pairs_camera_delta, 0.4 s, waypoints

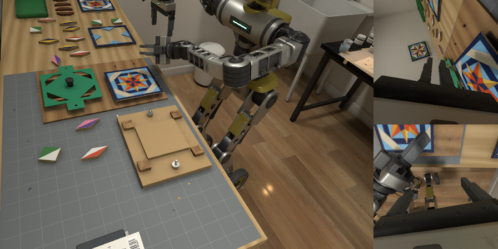R -107 -416 1153, -12 71 69, -61 -60 51, 110. L -188 -320 1150, -92 -13 36, -4 97 25, 16. Base. Camera 725, 12 -71 -69

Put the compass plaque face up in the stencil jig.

R: position x=+0 y=+0 z=+0 | L: position x=+48 y=+62 z=+30 rotation rx=+22.4 ry=-19.1 rz=-30.0
